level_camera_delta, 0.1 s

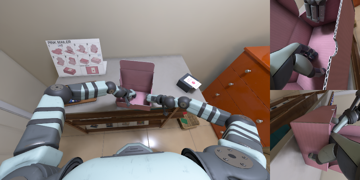R 116 660 370, 8 81 58, -99 -2 15, 4, tips 10 30 103, 17 46 104, 4 48 104, -10 48 101. L -27 680 377, -3 100 -5, -70 -6 -71, 41, tips 12 -13 105, 18 -68 106, 4 -66 106, -11 -66 102. Base. Head -4 56. Camera 1497, 0 83 56, 100 0 0

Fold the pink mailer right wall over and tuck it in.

R493509517498490499496t505520492i500492497m500498499r500499500 L490507501497491503499t500500500i501504501m500498501r500499500 B500500500
